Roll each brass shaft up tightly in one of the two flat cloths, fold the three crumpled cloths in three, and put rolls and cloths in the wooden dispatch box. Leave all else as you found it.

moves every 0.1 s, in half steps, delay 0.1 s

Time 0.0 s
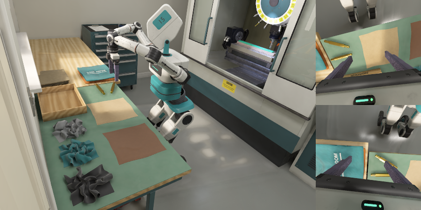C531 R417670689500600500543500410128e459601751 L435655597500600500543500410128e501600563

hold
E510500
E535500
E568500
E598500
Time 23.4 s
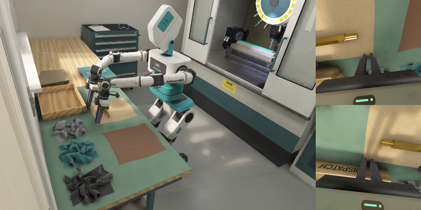C531 R391707581477597487550500413014e425642662 L419707531478597487551500414014e508634548

R505504491500500500495 L495504509500500500495
R506504494
hold
R502504497
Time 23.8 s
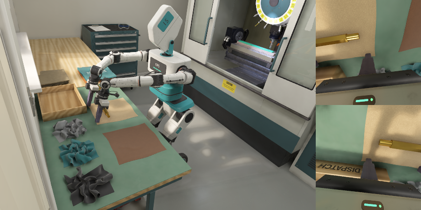C531 R391707580477596487550501413000e426642661 L418707532478597486550499414000e507633549

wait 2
R501502498 L499502502503500499500
R502498497499500497500 L499498502
R504492498500500496500 L502492501501500498500
R503486499502500497513 L503486499502500497513
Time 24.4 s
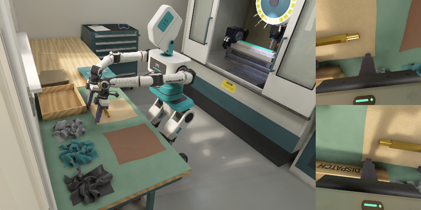C531 R392707580478597487550500413000e426642661 L418707532478597487550500414000e507634549

R502484501503500495500 L503484499503500495500
R502488501503500495528 L502488501503500495528
R503492499502500497500 L499492502502500497500
R502494501502500497538 L502494501502500497516
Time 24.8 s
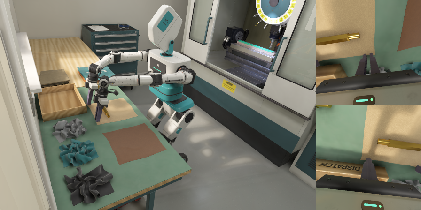C531 R392704580481598489550500413000e427640659 L419704533481598489550500414023e505633551

R500496500
R500498500501500498540 L500500500501500498503
R500500500501500498540
R500500500500500500532 L500500500
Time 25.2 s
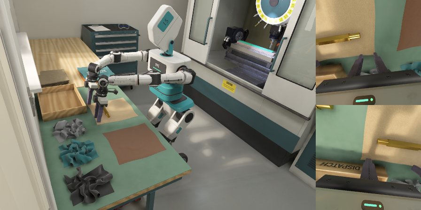C531 R392703580483598490550500413010e428640657 L419703533483598490550500414042e504634553

hold
hold
hold
hold
R503500502 L503500502 B501500500
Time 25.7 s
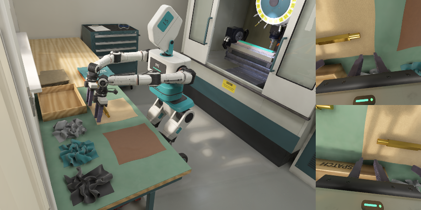C531 R392703580483598490550500413042e428640657 L419703533483598490550500414042e504634553

R508500507 L509500505 B504500500
R511500509 L511500509 B507500500
R514502511 L514500511 B510500500
R518502513 L518500513 B512500500
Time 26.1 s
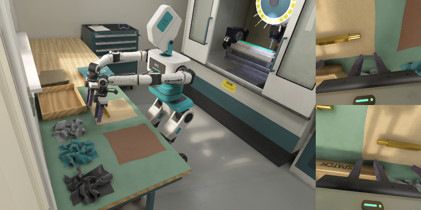C531 R393703580483598490550500413042e425640659 L419703533483598490550500414042e505633549

R521500515 L521500515e519480483 B513500500
R523500516 L523500516 B514500500
R522500518501500498500 L523498516 B514500500
R521500515 L523500516 B513500500
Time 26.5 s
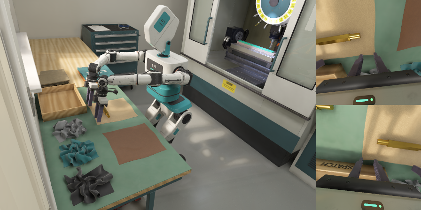C531 R392703580483598490550500413042e418640660 L419703533483598490550500414042e505629542

R521500515 L521502515 B512500500
R518498513 L518500513 B511500500
R513500510 L514500511 B509500500
R512500507 L510500506 B507500500
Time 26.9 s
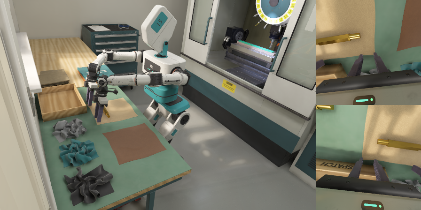C531 R392703580483598490550500413042e412639661 L419703533483598490550500414042e505626535

L507500504
hold
R502500501
hold
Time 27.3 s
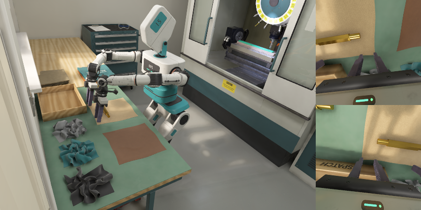C531 R392703580483598490550500413042e410639661 L419703533483598490550500414042e504626533

hold
hold
R500500500502500497500 L500500500502500497500
R500502500504500493500 L500502500504500493500
R498506499507500488500 L498506499507500488500
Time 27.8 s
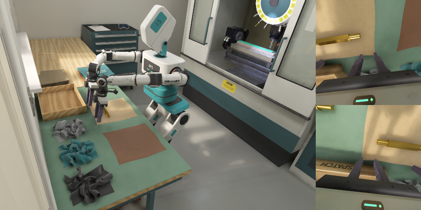C531 R393703580485598491550500413042e410639661 L419703533484598491550500414042e504626534

R498508499509500485500 L498508499510500483500
R498512499510500483500 L497512501509500482500
R500514500509500485500 L497514501508500484500
R500512500506500490500 L500512500505500491500
